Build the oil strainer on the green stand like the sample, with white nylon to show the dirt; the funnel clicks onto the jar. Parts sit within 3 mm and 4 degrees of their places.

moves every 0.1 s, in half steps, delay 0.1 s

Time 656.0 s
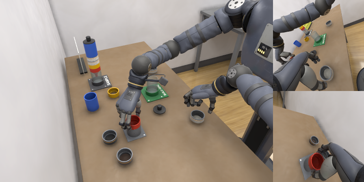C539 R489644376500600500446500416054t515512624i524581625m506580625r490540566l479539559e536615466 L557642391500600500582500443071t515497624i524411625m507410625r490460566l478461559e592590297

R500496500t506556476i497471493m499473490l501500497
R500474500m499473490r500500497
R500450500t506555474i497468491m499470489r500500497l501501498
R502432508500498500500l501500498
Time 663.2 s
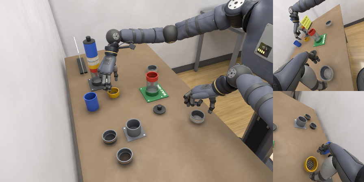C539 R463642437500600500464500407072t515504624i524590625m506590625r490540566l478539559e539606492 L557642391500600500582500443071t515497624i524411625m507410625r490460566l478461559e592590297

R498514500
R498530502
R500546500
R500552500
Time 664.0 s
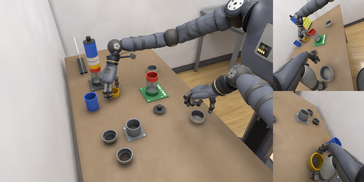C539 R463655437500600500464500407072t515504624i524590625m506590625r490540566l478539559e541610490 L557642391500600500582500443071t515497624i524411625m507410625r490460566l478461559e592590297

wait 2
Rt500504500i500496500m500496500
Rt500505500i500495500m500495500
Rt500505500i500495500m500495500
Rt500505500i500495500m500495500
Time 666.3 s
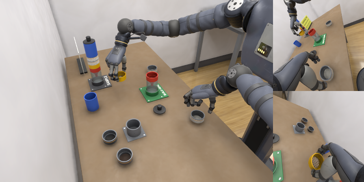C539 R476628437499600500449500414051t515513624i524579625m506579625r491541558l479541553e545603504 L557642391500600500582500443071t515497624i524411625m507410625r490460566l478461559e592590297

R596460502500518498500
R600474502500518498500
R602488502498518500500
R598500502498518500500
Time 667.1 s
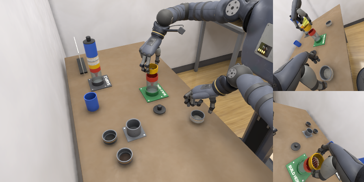C539 R512622437500600500430500428051t515513624i524579625m506579625r490542556l478542551e563588526 L557642391500600500582500443071t515497624i524411625m507410625r490460566l478461559e592590297

R498500502500500498500
hold
R500502500 L500502500
R500514500 L500514500
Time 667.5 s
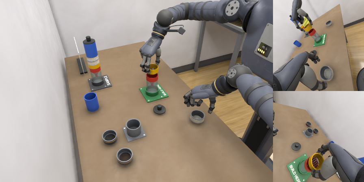C539 R512622438500600500430500429051t515513624i524579625m506579625r490542556l478542551e563588526 L557642391500600500582500443071t515497624i524411625m507410625r490460566l478461559e592590297

R498528500 L500530500
R498528500 L500544502
R498520500 L502552502
R500512500 L502542500
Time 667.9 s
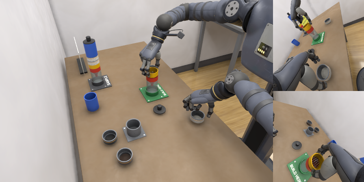C539 R511628438501600500430500428051t515513624i524579625m506579625r490542556l478542551e564589527 L557650391500600500582500443071t515497624i524411625m507410625r490460566l478461559e593594297

L500526498
L500514498
hold
hold
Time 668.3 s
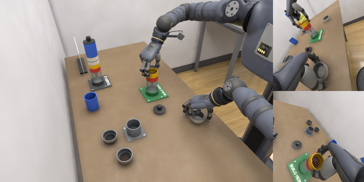C539 R511628438500600500430500428051t515513624i524579625m506579625r490542556l478542551e564589527 L557655391500600500582500443071t515497624i524411625m507410625r490460566l478461559e595598298

hold
Rt500509499i500495499m500496499r500501500 Lt500495500i500506500m500505500
Rt499500500i500499500m500499500r500500499
Rt500499500i500502500m500501500r500499500 Lt500495500i500506500m500505500
Rt500498500i500503500m500503500r500499500 Lt500495500i500505500m500505500
Rt500497500i500504500m500504500 Lt500495500i500505500m500505500
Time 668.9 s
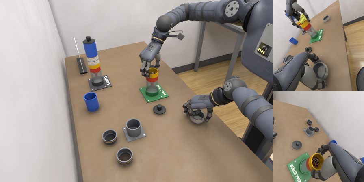C539 R511628438500600500430500428055t515511624i524580625m506580625r490541556l478542551e564589527 L557655391500600500582500443060t515492624i524417625m506416625r490460566l478461559e595598298

Rt500493500i500508500m500508500r500500502l500499501 Lt500496500i500505500m500505500
Ri500508500m500508500r500499503l500498505 Lt500496500i500505500m500505500
Rr500499507l500499504 Lt501500500i499500500m500501500
Lt501493500i499502500m500502500r500500499
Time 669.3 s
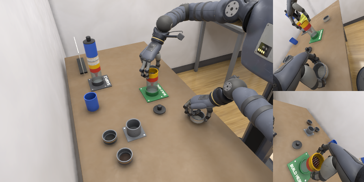C539 R511629438500600500430500428068t514505624i524588625m506587625r490541558l478540552e564589527 L557655391500600500582500443053t515489624i524421625m506420625r490460566l478461559e595598298

Rl501498503 Lt501485499i499505500m500505499r500500497l501500498
Rr500500502l501498503 Lt500481498i499508499m500508498
Rr500500502l501499503 Li499509499r500500497l501500497
R500486500r500500502 L498486502500502500500t500482498i499511499m500510498r500500497e492484500
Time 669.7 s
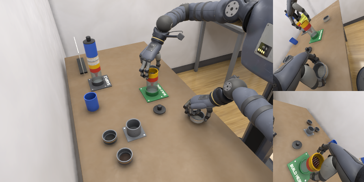C539 R511629438500600500430500428072t515504624i524590625m506590625r490540564l479538557e564589527 L557655391500600500582500443051t515487625i524421626m506420625r490460564l479461558e595598298

R500464500 L494464506500506500500r500500497l500500498e484468500
R500438506r500500501l500501501 L486440516500510500500t501482497r500500497l500500498e474454506
R502418514 L471422529500514500500
R501426530 L463422537500514500500i499509498r500499497l500499498
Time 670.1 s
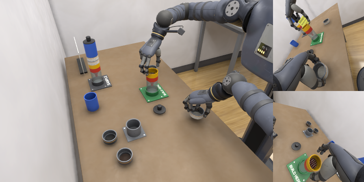C539 R511621438500600500430500428072t515503624i524590625m506590625r490540566l479539559e563587527 L556647392500600500580500439051t514487625i524422626m507421625r490460560l479460555e591592298

R503456548 L463436539500512500500
R505478558e569342541 L463448537500510500500l500499498
R507492568e582330523 L459448541500510500500
R506510584e586366510 L449444551500510500500r500499499l500499498
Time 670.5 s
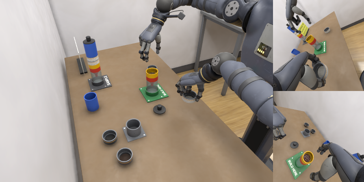C539 R512610448501600500430500428072t515503624i524590625m506590625r490540566l479539559e571565533 L547633401500600500573500432051t514487624i524422625m507421625r490459558l478459553e583582305

R504532596 L439444561502512500500
R502548598 L433448569502512500500
R504562590 L431456571500512502500t502481497m499509498r499499499
R505572580 L429464573500514502500
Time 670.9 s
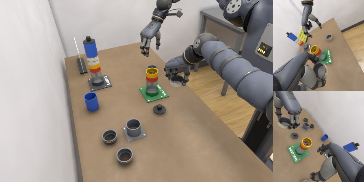C539 R514616467500600500430500429072t515503624i524590625m506590625r490540566l479539559e588544534 L534621414501600500567500426051t514487624i524422625m507421625r490458557l478458551e574574319

R507580570 L429474573500514500500
R505586560 L429488573500514500500e476494596
R503578548 L435502565502514502500e482486586
R503558532 L453512545502510502500e489490564
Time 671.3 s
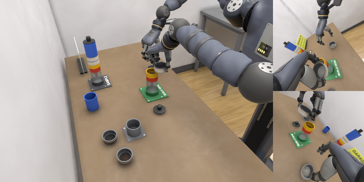C539 R515635485500600499430500429072t515503624i524590625m506590625r490540566l479539559e590549536 L517615433501600500557499418051t515487624i524422625m506421625r490458556l478458551e566571344

R504534516 L474512524500506502500e495500538
R502514502 L490506506
R502502498 L498502498
hold
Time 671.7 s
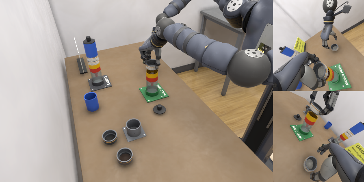C539 R515642488500600500430500428072t515503624i524590625m506590625r490540566l479539559e590551536 L512617438501600500554499416051t515487624i524422625m506421625r490458556l478458551e566571350

hold
R500514500 L498516500
R502530500 L498530498
R502544498 L500530498t500482498i500509499r500499500
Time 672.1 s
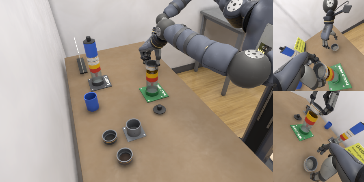C539 R515644488500600500430500428072t515503624i524590625m506590625r490540566l479539559e589552536 L512619438500600500554500416051t515487624i524422625m506421625r490458556l478458551e566573350

R500550498 L500524500
R500542500 L500512500
R500528500
hold
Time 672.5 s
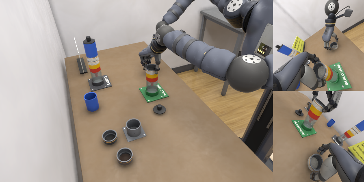C539 R515654488501600500430500428072t515503624i524590625m506590625r490540566l479539559e585557536 L512623438500600500554500416051t514488624i524422625m506421625r490457556l478458551e566574349

R500502500
hold
R500500500
Rt500504500i500494500m500496500 Lt501486499i499506500m500506499
Rt500505500m500495500 Lt500495500i500502500m500502500
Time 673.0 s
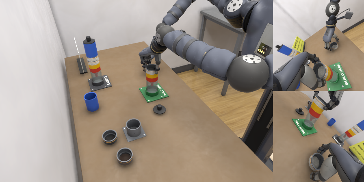C539 R515655488500600500430500428072t515503624i524590625m506590625r490540566l479539559e584557536 L512623438500600500554500416051t514488624i524422625m506421625r490457556l478458551e566574350

Rt500505500i500494500m500495500 Lt500501500i500499500m500499500
Rt500505500i500494500m500495500 Lt500502500i500498500m500498500
Rt500504500i500494500m500495500 Lt500503500i500497500m500497500
Rt500504500i500495500m500495500 Lt500504500i500496500m500496500
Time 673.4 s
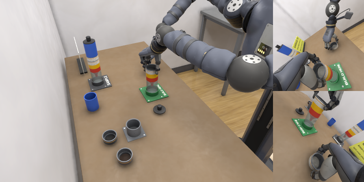C539 R515655488500600500430500428058t515510624i524581625m506583625r490540566l479539559e584557536 L512623438500600500554500416055t514490624i524420625m506419625r490457556l478458551e566575349

Rt500499500i500499500m500495500 Lt500507500i500491500m500491500r500502503l500501504
Rm500496500 Lm500493500r500501503l500501503
Rt501503500i500499500m501500500 Lt501503500r500502506l501502506
Rt501512500i499495500m500498500r500500498l500500499 Ll500501503
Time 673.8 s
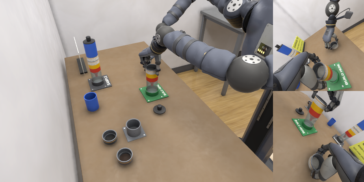C539 R515655488500600500430500428055t515509624i524579625m506579625r490540566l479539559e584557536 L512623438500600500554500416069t514496624i524412625m506412625r490458559l478459553e566575349

Rt501519498i499492499m500495499r500500497l501500497 Lr500500502l500500503
Rt501518498i499491499m500492498r500500497 Lr500500502l500500502
R500496500t501518498i499489499m500491498r500500497l501501497 L500496500r500501503
R500478498500498500500m500490498r500500497 L500478500
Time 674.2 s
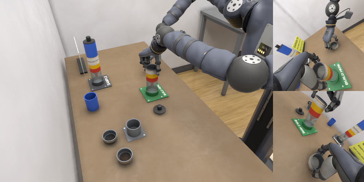C539 R515655488500600500430500428052t515513624i524579625m506579625r490540563l479539557e585557536 L512623438500600500554500416070t515497624i524411625m506411625r490459563l478460558e566575349

R500452496500494500500r500500497l500500498 L502456496r500500502l501500501
R500424490500490502500m500491498r500500497l500500498 L512448474
R500406482500486500500e520484498 L525452446e507470438
R501400470500482500500r500501497l500501498e522480500 L533466419e518476412
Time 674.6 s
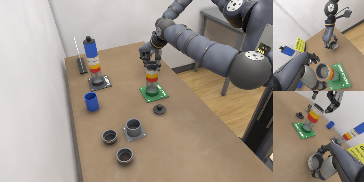C539 R515642487500600500434500425052t515512625i524578625m506578625r490540559l479540554e590552537 L513614434500600500554500416071t515497624i524411625m506411625r490460566l479461559e567569342

R499404460500482500500 L540484403e524490398
R497414448500480500500 L542498399e532500397
R497420436500478500500t500519497r500501499l500501499 L544506401
R495432424500478498500 L542514403
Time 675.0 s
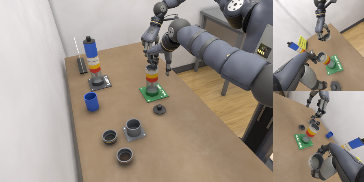C539 R515624479500600500445500417052t515512625i524578625m506578625r490541557l479541552e592551537 L521611416500600500554500416071t515497624i524411625m506411625r490460566l479460559e571568325

R494444414500478498500 L540520407
R494460406498476500500r499501499l500500499 L529520429
R494474402498474500500 L519518454
R494490402500472500500e403590464 L510510480e514500482
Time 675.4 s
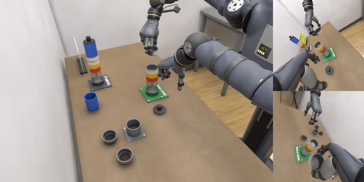C539 R513610457500600500463500407051t514512624i524578625m506578625r490542556l478542551e574566534 L529615395500600500554500416071t515497624i524411625m506411625r490460566l479460559e582572305

R494502408500474500500e407588452 L502504496
R495508428498478500500
R499510452498484500500
R500506478
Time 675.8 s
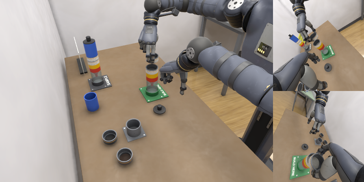C539 R512610441500600500479500402051t514512624i524578625m506578625r490542556l478542551e560579526 L530616394500600500554500416071t515497624i524411625m506411625r490460566l479460559e582572304

Rt502519498r500501500 L502498500
R502500500
hold
R500502498
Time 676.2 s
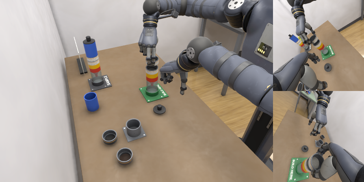C539 R512611438500600499482500402051t514512625i524578625m506578625r490543556l478542551e558581525 L530616394500600500554500416071t515497624i524411625m506411625r490460566l479460559e582571304

R500514498
R500526498
R500526500
R500520500
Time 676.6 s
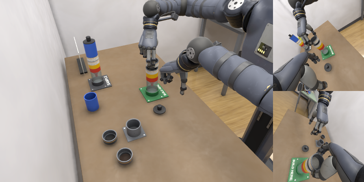C539 R512615437500600499482500402051t514512625i524578625m506578625r490543556l478542551e559582525 L530616394500600500554500416071t515497624i524411625m506411625r490460566l479460559e582571304

R500510500
hold
hold
Rt501509499i500495499m500496499
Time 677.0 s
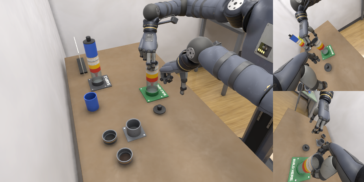C539 R512617437500600499482500402051t515512625i524578625m506578625r490543556l478542551e559582525 L530616394500600500554500416071t515497624i524411625m506411625r490460566l479460559e582571304

R500502500502502500500t500501500i500499500m500499500
Rt500499500i500502500m500502500
R502500498500502500500t500498500i500503500m500503500
R500500500500504500500t500497500i500504500m500504500
R500496500t500493500i500508500m500508500r500499502l500499501
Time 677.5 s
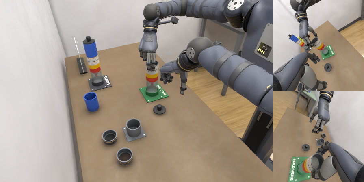C539 R512617437500600500481500402056t514510625i524580625m506580625r490543556l478542551e559582525 L530616394500600500554500416071t515497624i524411625m506411625r490460566l479460559e582571304

R500478500500502500500i500509500m500508500r500498504l501498505
R496456498500504500500r500499503l500499504
R478446492500514500500t501499500r500499506l501498504
R454450483500524500500m500501500l501499504
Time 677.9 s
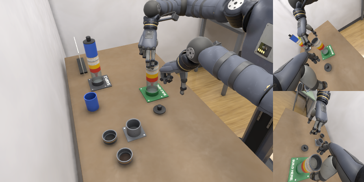C539 R511612437500600500478500402071t514503625i524590625m506589625r490541559l478540554e558582524 L530616394500600500554500416071t515497624i524411625m506411625r490460566l479460559e582571304

R426472475500526500500r500499505l501499504
R409498468500524500500r500500502
R403516466500522500500r500500502
R405526468500518502500
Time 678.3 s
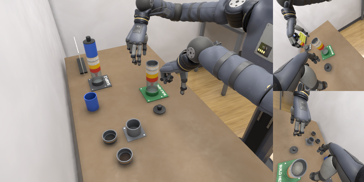C539 R497606432501600500460500408072t515503625i524590625m506590625r490540565l479539559e547587514 L530616394500600500554500416071t515497624i524411625m506411625r490460566l479460559e582571304

R407532468500516502500
R409536468500516502500e461510439
R409540470500516502500
R407542470500516502500
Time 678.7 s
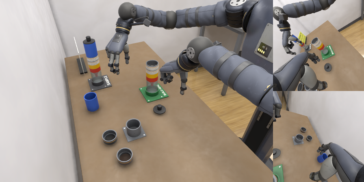C539 R476612425501600500449500414072t515503625i524590625m506590625r490540566l479539559e538591500 L530616394500600500554500416071t515497624i524411625m506411625r490460566l479460559e582571304

R409546470500516502500
R411546470502516504500
R413548470502518502500
R416544472500518502500
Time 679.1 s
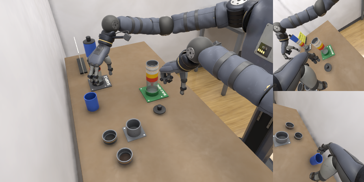C539 R453623418501600500437501422072t515503625i524590625m506590625r490540566l479539559e529592479 L530616394500600500554500416071t515497624i524411625m506411625r490460566l479460559e582571304

R436536479500514504500
R458524487500510504500
R480512496
R494504500
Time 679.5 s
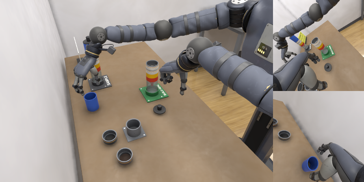C539 R441629414501600500430500428072t515503625i524590625m506590625r490540566l479539559e526591468 L530616393500600500554500416071t515497624i524411625m506411625r490460566l479460559e582571304

hold
hold
R498518502
R498538502
